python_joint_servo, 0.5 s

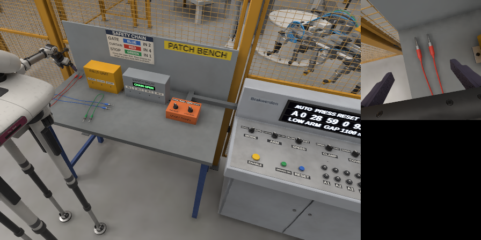R joints -68 105 95 75 -103 -65 -6, 857 307 1012, 42 0 -91, -1 -100 0, 110. Torso joints 641. Base. Camera -384 -934 1994, 69 18 -70, 29 -96 4
arm.servo_j([-1.192, 1.826, 1.651, 1.308, -1.793, -1.132, -0.106])
arm.gripper.move(0.110)
torso.move(0.641)
base.move(0.000, 0.000, 0.000)

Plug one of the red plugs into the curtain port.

arm.servo_j([-1.164, 1.805, 1.663, 1.274, -1.773, -1.124, -0.103])
arm.gripper.move(0.070)
